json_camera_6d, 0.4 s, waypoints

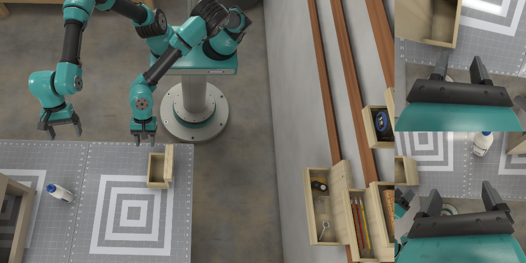R -463 6 1089, 9 83 56, -99 14 -6, 83. L -205 40 1222, -1 83 55, -100 -2 0, 47. Camera 1253, 0 -39 -92
{"right": {"position": [-0.463, 0.006, 1.089], "rotation": [0.127, 0.545, -0.829, -0.988, 0.142, -0.057], "gripper": 0.083}, "left": {"position": [-0.205, 0.040, 1.222], "rotation": [-0.010, 0.554, -0.832, -1.000, -0.018, 0.000], "gripper": 0.047}}

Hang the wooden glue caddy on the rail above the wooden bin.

{"right": {"position": [-0.463, 0.006, 1.089], "rotation": [0.126, 0.545, -0.829, -0.988, 0.142, -0.057], "gripper": 0.083}, "left": {"position": [-0.198, 0.128, 1.218], "rotation": [-0.029, 0.555, -0.831, -0.999, -0.031, 0.014], "gripper": 0.047}}
